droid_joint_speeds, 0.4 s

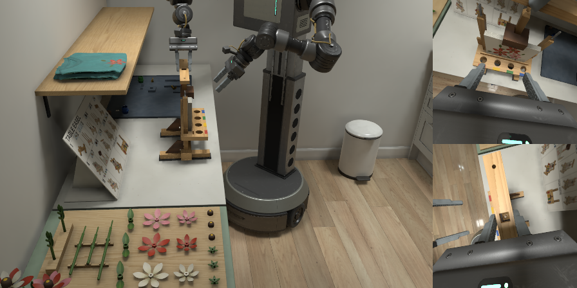R joints 94 3 -87 61 -70 -4 -79, 679 18 1143, 30 30 -91, 73 -69 1, 36. L joints 62 37 -57 107 -66 -27 -82, 595 127 1079, 46 -48 -74, -68 -73 4, 82. Torso joints 869. Base. Camera 1799 1170 1734, -65 -57 -51, -66 75 1

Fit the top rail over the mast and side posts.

[-0.02, 0.01, 0.00, 0.01, 0.01, -0.02, 0.01, 0.77, 0.00, -0.01, 0.00, 0.00, 0.00, 0.00, 0.00, 0.25, 0.000, 0.000, 0.000, 0.000]
